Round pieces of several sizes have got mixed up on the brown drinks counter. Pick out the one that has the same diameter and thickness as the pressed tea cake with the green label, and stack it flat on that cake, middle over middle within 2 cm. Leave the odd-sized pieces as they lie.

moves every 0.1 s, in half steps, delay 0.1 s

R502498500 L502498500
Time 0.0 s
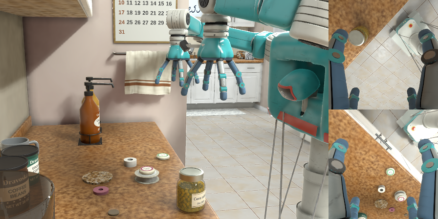C512 R514537560501600500516500401126t500427623i572500623m500572623r428500623e545493624 L532531460501600500484501599126t500573623i573500623m500427623r427500623e567490399

R502502500e498512500 L502502500
R502514500e494536499 L502514500e496526499
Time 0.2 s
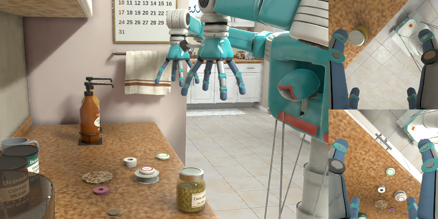C512 R514538560501600500517500401126t500427623i572500623m500572623r428500623e545494624 L532532460501600500484500599126t500573623i573500623m500427623r427500623e567491399

R502530500e492558499 L502530500e494546499
R502544500e492570499 L500544500e494556499
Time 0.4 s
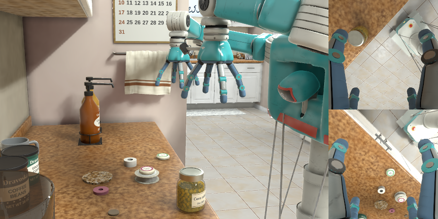C512 R514542560501600500516500401126t500427623i572500623m500572623r428500623e544500624 L532537460501600500484500599126t500573623i573500623m500427623r427500623e567495399

R502550500e492574499 L502550500e494560499
R502548500e492570499 L502548500e494558499
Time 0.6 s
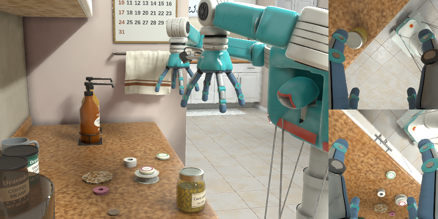C512 R514548560501600500516500401126t500427623i572500623m500572623r428500623e543508624 L532543460501600500484500599126t500573623i573500623m500427623r427500623e566502398

R502540500500500500500e492560497 L502540500e494552499
R502532500e494546497 L502530500e496542499
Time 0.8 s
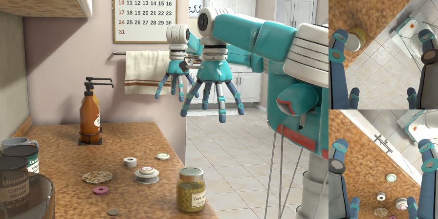C512 R514553560501600500516500401126t500427623i572500623m500572623r428500623e542515624 L531547460501600500484500599126t500573623i573500623m500427623r427500623e565508398

R502534498e494548497 L502534500e496542499
R502538500e492558497 L502538500e494550499
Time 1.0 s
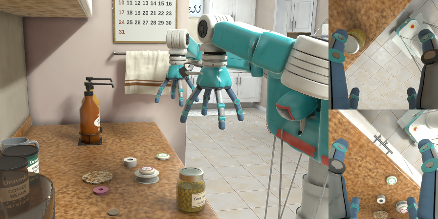C512 R514557560501600500516500401126t500427623i572500623m500572623r428500623e542520623 L532552460501600500484500599126t500573623i573500623m500427623r427500623e565513398

R502536500e492558497 L502536500e494550499
R502524500e492552497 L502524500e494544501
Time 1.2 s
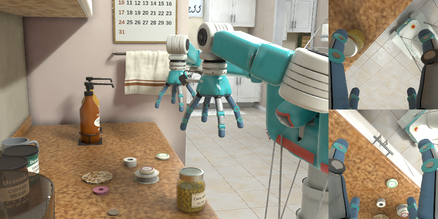C512 R513560560501600500516500401126t500427623i572500623m500572623r428500623e541527623 L531555460501600500484500599126t500573623i573500623m500427623r427500623e564518398

Re495534495 L504508501e498526502
R502498500
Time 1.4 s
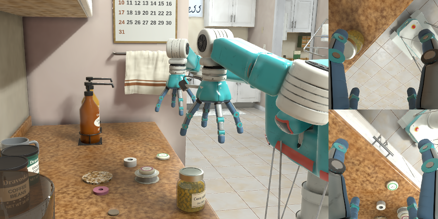C512 R514562560501600501516500401126t500427623i572500623m500572623r428500623e540531623 L532556460501600500484500599126t500573623i573500623m500427623r427500623e564522398

hold
hold
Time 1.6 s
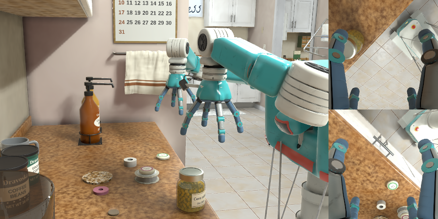C512 R514562560500600500516500401126t500427623i572500623m500572623r428500623e540531623 L532556460501600500484500599126t500573623i573500623m500427623r427500623e564521398

hold
R500500490t500502500i498500500m500498500r502500500
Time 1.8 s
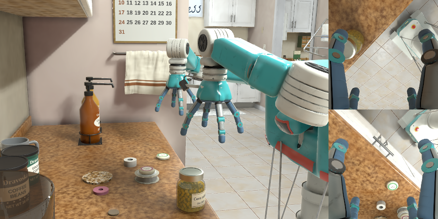C512 R513562560501600500516500401126t500427623i572500623m500572623r428500623e540531623 L532556460501600500484500599126t500573623i573500623m500427623r427500623e564521398

R497500479t500511500i489500500m500489500r511500500e491488484
R492500464t500512500i488500500m500488500r512500500e486476475
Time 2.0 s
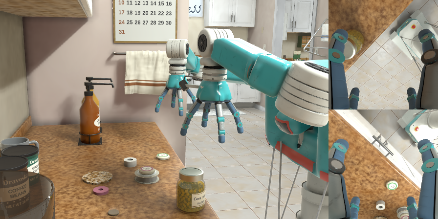C512 R513562558501600500517500401123t500431624i568500624m500568624r432500624e539530621 L532556460501600500484500599126t500573623i573500623m500427623r427500623e564521398

R486500451t500510499i490500499m500490499r510500499e480468462
R481504432t500507499i490500499m500490499r510500499e474464447 Le500500502
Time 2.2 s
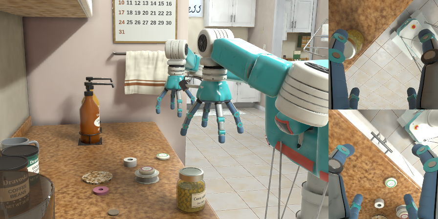C512 R511563552501600501517500401107t500440623i560500623m500560623r440500623e537527617 L532556460501600500484500599126t500573623i573500623m500427623r427500623e564521398

R477506419t500506500i489500500m500489500r511500500e469476430
R475506410500500502500t500505500i489500500m500489500r511500500
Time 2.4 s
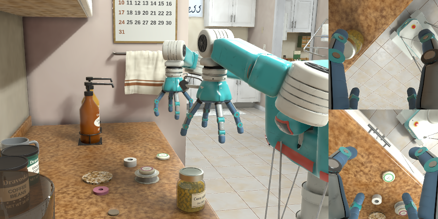C512 R509564543501600501517500401097t500444623i554500623m500554623r446500623e534524609 L532556460501600500484500599126t500573623i573500623m500427623r427500623e564521398

R473508408t500506500i495500500m500495500r505500500
R475510409t500507500i495500500m500495500r505500500
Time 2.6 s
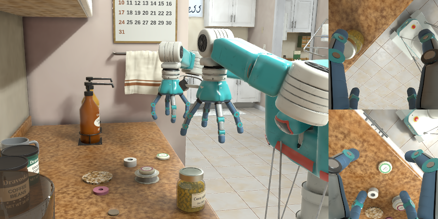C512 R505565531501600501516500401087t500448623i549500623m500549623r451500623e530524599 L532556460501600500484500599126t500573623i573500623m500427623r427500623e564521398

R475508407t500503500i499500500m500499500r501500500
R475508407t500503500i488500499m500488499r512500499
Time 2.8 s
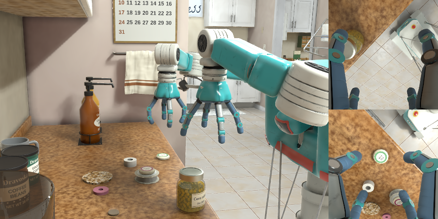C512 R502566520501600501516500401083t500450623i547500623m500547623r453500623e528525589 L532556460501600500484500599126t500573623i573500623m500427623r427500623e564521398

R475510409t500501500i499500500m500499500r501500500
R475512409i498500500m500498500r502500500
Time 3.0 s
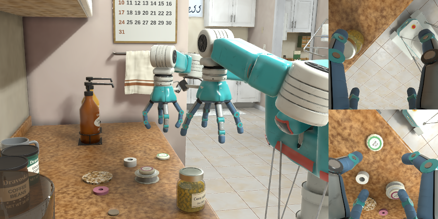C512 R500567512501600501516500401077t500451623i542500623m500542623r458500623e527525577 L532556460501600500484500599126t500573623i573500623m500427623r427500623e564521398

R475512409t500503500i504500500m500504500r496500500
R474514412
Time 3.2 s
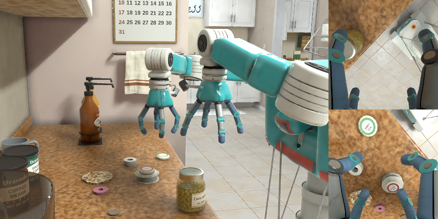C512 R497569502501600500517500401078t500452623i544500623m500544623r456500623e528525565 L532556460501600500484500599126t500573623i573500623m500427623r427500623e564521398

R475518419t500502500i502500500m500502500r498500500
R481518432
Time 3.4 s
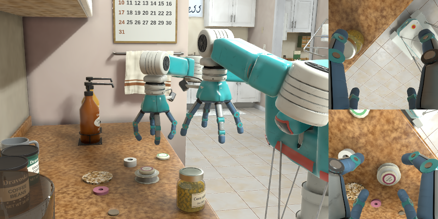C512 R494571493501600500517500401078t500454623i545500623m500545623r455500623e532526553 L532556460501600500484500599126t500573623i573500623m500427623r427500623e564521398

R485518447499502504500
R489516468
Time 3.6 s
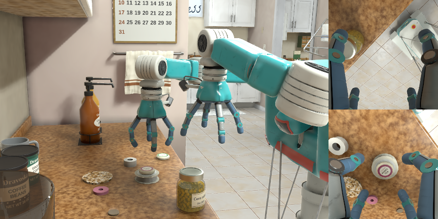C512 R492574486501600500516500401078t500454623i546500623m500546623r454500623e536526543 L532556460501600500484500599126t500573623i573500623m500427623r427500623e564521398

R494512485
R499506496
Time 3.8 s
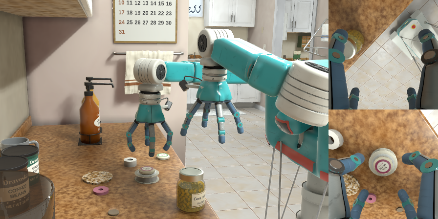C512 R491576484500600500516500401078t500454623i546500623m500546623r454500623e538527539 L532556460501600500484500599126t500573623i573500623m500427623r427500623e564521398

R500500500
hold
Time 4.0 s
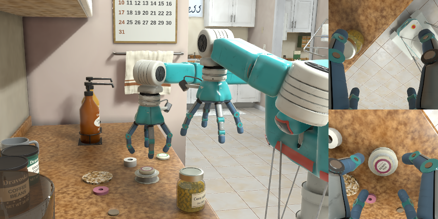C512 R491576484500600500516500401078t500454623i546500623m500546623r454500623e538527539 L532556460501600500484500599126t500573623i573500623m500427623r427500623e564521398

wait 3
R502496500
hold
hold
R502504498t500505500i495500500m500495500r505500500
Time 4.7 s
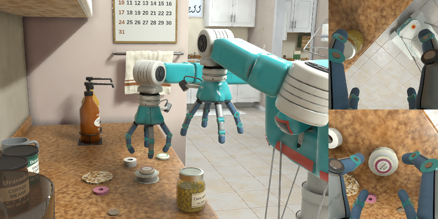C512 R491576484500600500516500401078t500454623i546500623m500546623r454500623e538527539 L532556460501600500484500599126t500573623i573500623m500427623r427500623e564521398

R501516496
R499532496t500505500i495500500m500495500r505500500
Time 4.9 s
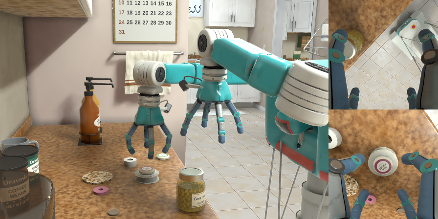C512 R491578484500600500516500401072t500457623i543500623m500543623r457500623e538528538 L532556460501600500484500599126t500573623i573500623m500427623r427500623e564521398

R499542496t500505500i495500500m500495500r505500500
R500538498t500503500
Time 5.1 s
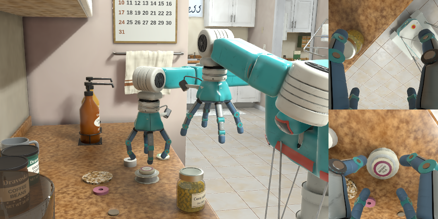C512 R491583483500600500516500401067t500460623i540500623m500540623r460500623e539531537 L532556460501600500484500599126t500573623i573500623m500427623r427500623e564521398

R502528500t500506499i491500499m500491499r509500499
R502520500t500502500i498500500m500498500r502500500
